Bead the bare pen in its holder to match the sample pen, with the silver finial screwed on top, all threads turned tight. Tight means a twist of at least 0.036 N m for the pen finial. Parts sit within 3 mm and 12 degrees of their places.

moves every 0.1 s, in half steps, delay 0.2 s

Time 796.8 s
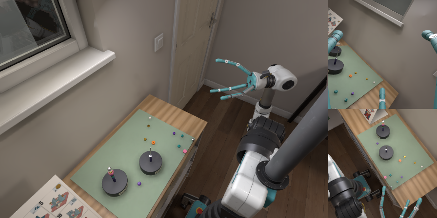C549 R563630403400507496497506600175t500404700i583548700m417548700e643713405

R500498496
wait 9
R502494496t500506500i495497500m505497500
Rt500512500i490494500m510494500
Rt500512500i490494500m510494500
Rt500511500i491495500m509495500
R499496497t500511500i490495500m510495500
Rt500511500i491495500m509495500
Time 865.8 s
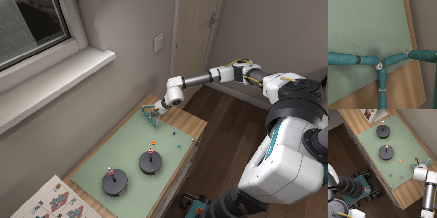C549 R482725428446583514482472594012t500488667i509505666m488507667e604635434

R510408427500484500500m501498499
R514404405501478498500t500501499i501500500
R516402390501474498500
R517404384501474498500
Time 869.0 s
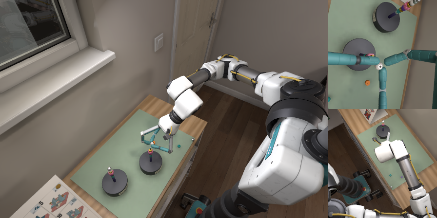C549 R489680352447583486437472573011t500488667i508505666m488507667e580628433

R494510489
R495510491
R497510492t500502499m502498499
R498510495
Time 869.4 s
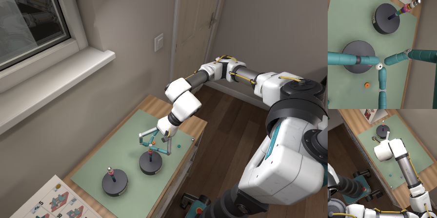C549 R487682350447583486437472573012t500487668i509506666m488507667e578629432

R500512496
R501512498
R501510498
hold
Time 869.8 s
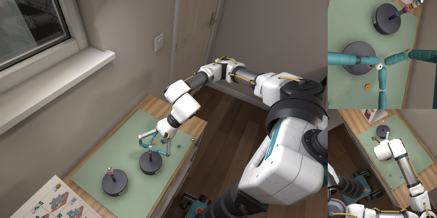C549 R487684350447583486437472573012t500488667i509506666m488507668e578631431

hold
hold
R502500496
hold
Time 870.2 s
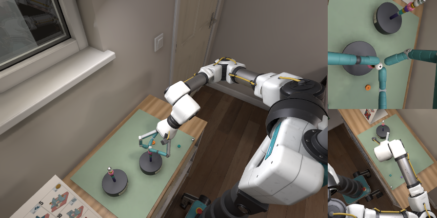C549 R487685350446583486437472573012t500488667i509506666m488507668e578631431

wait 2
R500506496
R499512497
R499516497
R501514498t500501499m501498499
R501510498t500501500m500499500
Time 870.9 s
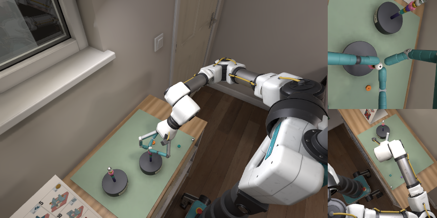C549 R487687350447583486437472573012t500488667i509506666m488507668e578632431

Rt500499500m499500500
Rt500498500i501501500m499501500
Rt500498500i502501500m498501500
Rt500497500i503502500m498501500
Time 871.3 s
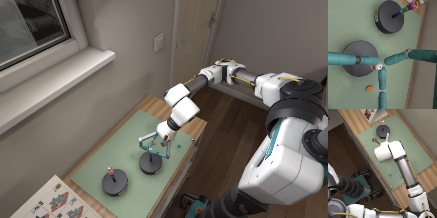C549 R487688350447583486437472573014t500487668i509506666m487508668e579633431

Rt500496500i505502500m497502500
Ri504502501m499501500
hold
hold
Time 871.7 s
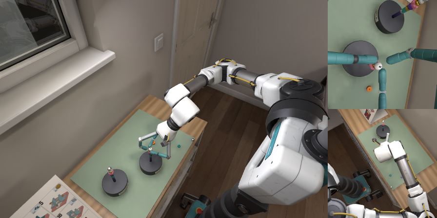C549 R487688350447583486437472573022t500482668i514508667m484509668e579633431

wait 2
R500480496t500498500i503501500m498501500
R502462496
R507440499i502501500
R517434506501500498500
R535444519501500494500
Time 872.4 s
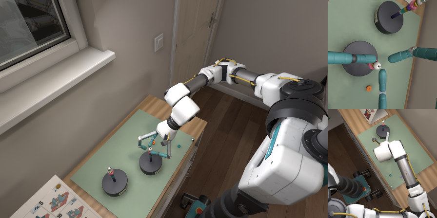C549 R487686350446583486437472573027t500480668i517510667m483510668e579632431

R557462533503500488500
R581490549505500480500
R601508558507500475500
R611530565509500471500
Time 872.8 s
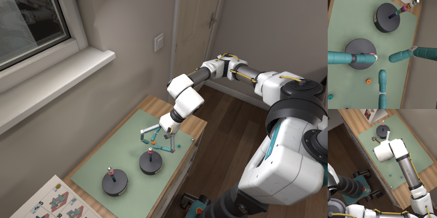C549 R492678352449585486437473572028t500480668i518510668m483510668e581626433

R613546566507500470500
R611562565508500468500
R605574563508500468500e591486514
R602580561510500469500
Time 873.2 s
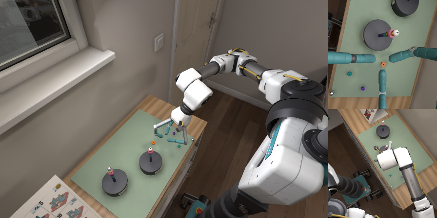C549 R508681363461591490433479572028t500480668i518510668m483510668e593622438

R600584560510500469500
R600586560508500468500
R598586559508500468500
R595582557509500471500
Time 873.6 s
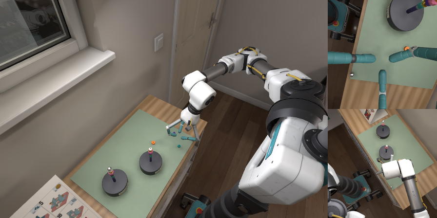C549 R526694373476597494431487571028t500480668i518510668m483510668e607621439

R588580552508500473500
R573572543508500477500
R558568532506500483500
R535556519
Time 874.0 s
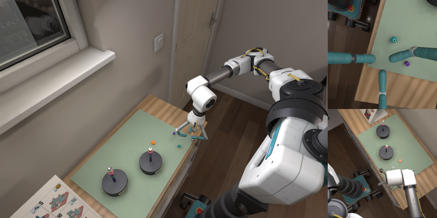C549 R542708383492600498429496570028t500480668i518510668m483510668e616622439

R520544509503500495500
R508526502
hold
hold
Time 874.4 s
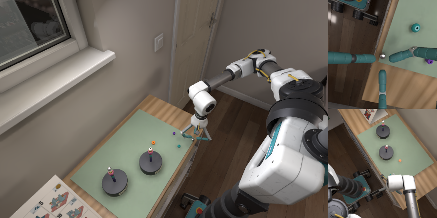C549 R550718388499600500429499570028t500480668i518510668m483510668e620623438

hold
hold
R496512498
R494524499498500499500
R496536500
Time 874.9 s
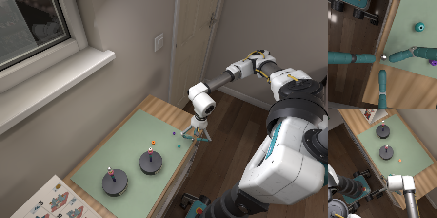C549 R550720388500600500429499570028t500480668i518510668m483510668e620624438

R496538498
R501534498
R499526497
hold
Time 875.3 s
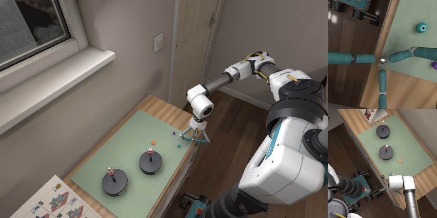C549 R550724388500600500429500570028t500480668i518510668m483510668e619626437

R499506497
hold
Rt500503500i497499500m503498500
Rt500505500i496498500m505497500
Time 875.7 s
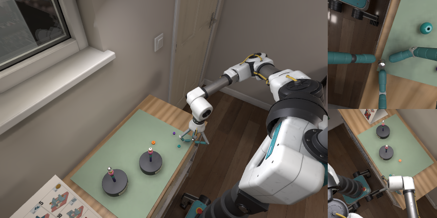C549 R549728388500600500429500570028t500480668i518510668m483510668e618628437

Rt500505500i496498500
R501498498t500505500i496497500m505497500
Rt500505500i496497500m505497500
Rt500505500i496498500m505497500
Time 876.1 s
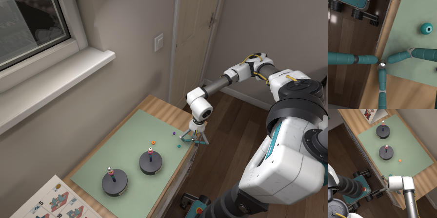C549 R550728388500600500429500570019t500484668i514508667m487508668e618628437

Rt500500499i496498500m500500499
Rt500502498i498499498m503498497
Rt500505497i496497497m506496496
Rt500504499i498499498m504497498
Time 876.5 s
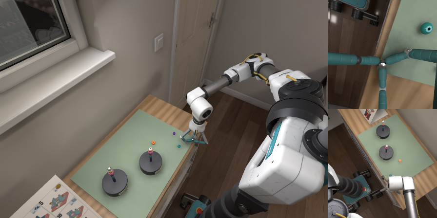C549 R550728388500600500429500570011t500488668i511506668m490506669e618628437

Rt500503499
hold
hold
R500482496
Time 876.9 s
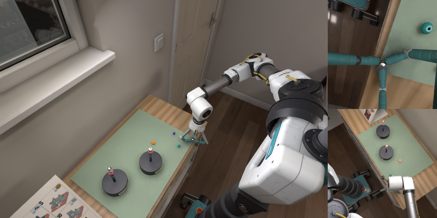C549 R550728388500600500429500570010t500488667i510506667m490506667e618628437

R496462494
R484438488i497498498
R468420478t500503498
R445408461
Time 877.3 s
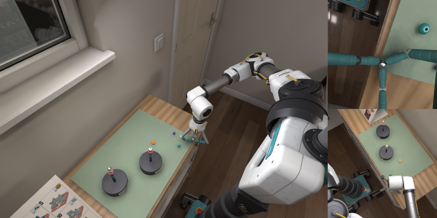C549 R549725388500600499429500570010t500488667i510506667m490506667e618627437

R428404451
R416400443e394490501
R411400441
R409398440
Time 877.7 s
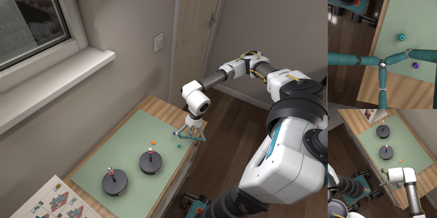C549 R541711383500600499429500570010t500489667i510506667m490506667e611626438

R410400438
R410402438
R408404437
R401414434
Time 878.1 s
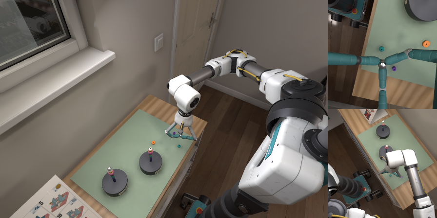C549 R526696374500600500429500570010t500489667i510506667m490506667e591624437

R396426429
R394448429
R400466431
R410484438
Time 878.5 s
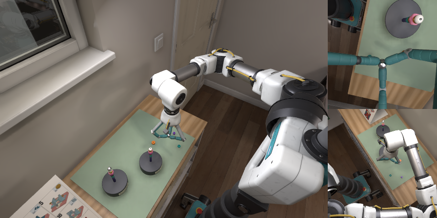C549 R511683364500600500429501570010t500489667i510506667m490506667e570620431

R425496447
R443502460
R460504472
R477502483
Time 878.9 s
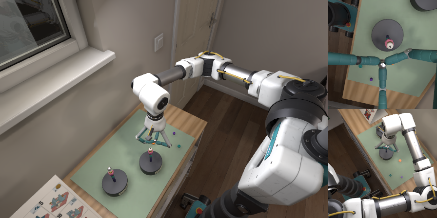C549 R496681355501600500429501570010t500489667i510506667m490506667e554619423

hold
hold
hold
hold
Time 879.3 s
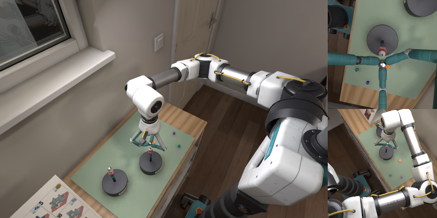C549 R492681352500600500429500570010t500489667i510506667m490506667e550619419

R500500496
R498504490
R497506488
R499508488
R500510491
R501512494
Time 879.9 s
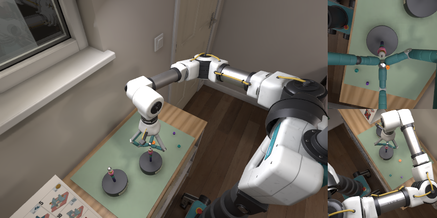C549 R492682352500600500429500570010t500489667i510506667m490506667e549619419

R500512496
R499512497
R501512498
R501512498
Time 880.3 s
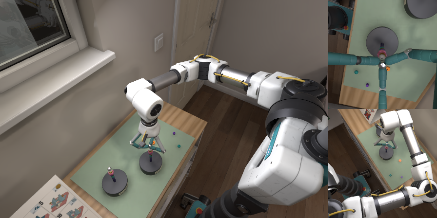C549 R492684351500600500429500570010t500489667i510506667m490506667e549620418

R502512496
R502512496
R502512496
R502510496
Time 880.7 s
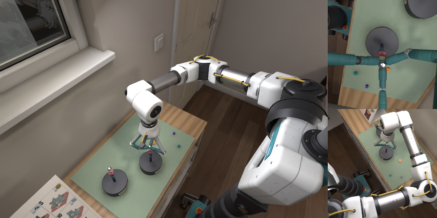C549 R492686351500600500429500570010t500489667i510506667m490506667e549621418

hold
hold
R499500497i497497498m504496498
R499498497t500504498
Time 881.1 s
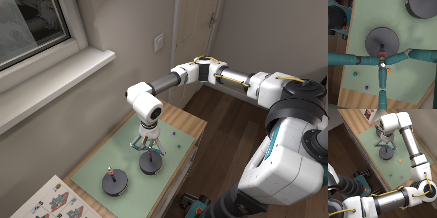C549 R492688351500600500429500570010t500488667i510506667m490506667e550622418

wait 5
R501498498500544500500
R501498498500590500500
R501498498501628498500i496498498m505496497
R501500498501642498500
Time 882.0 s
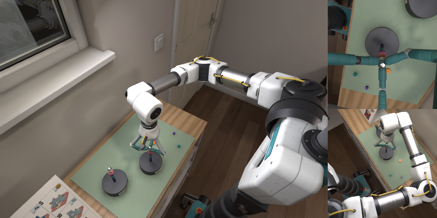C549 R492687351500600500432500573010t500488667i510505666m490506667e550622418

R501500498501648498500
R501498498500650500500e507516499
R501498498502650501500e503506499
R501498498502650501500
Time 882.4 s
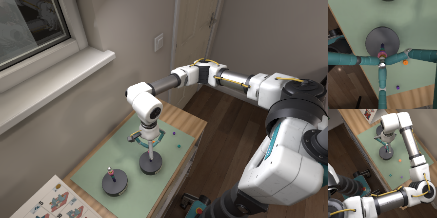C549 R492688351501600499496501600010t500488667i510505666m490506667e550626417

R501500498501650498500e504510500
R502500496500650500500e505498504
R502498496500650500500
R502498496500650500500
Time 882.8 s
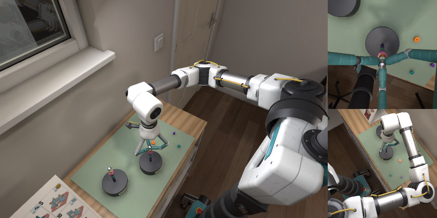C549 R492688352500600500570500571010t500488667i510505666m490506667e551628417

R502498496500650500500e505504503
R502498496501650498500e503498504
R501498498501650498500
R502500496501650498500e503508499
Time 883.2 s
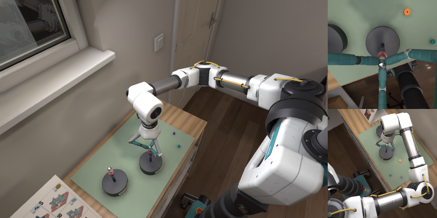C549 R492688351500600499600500498010t500488667i510505666m490506667e551628417

R502500496500650500500e505498504
R502498496500650500500
R502498496500650500500
R500500496500650500500
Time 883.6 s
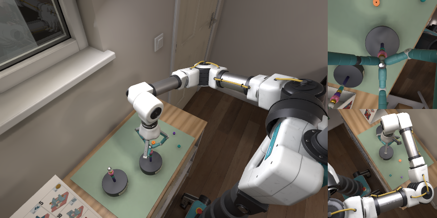C549 R492688351500600499567499426010t500488667i510505666m491506667e551628417

R500500496500650500500
R500498496500642500500
R500498496500604500500
R502498496500560500500
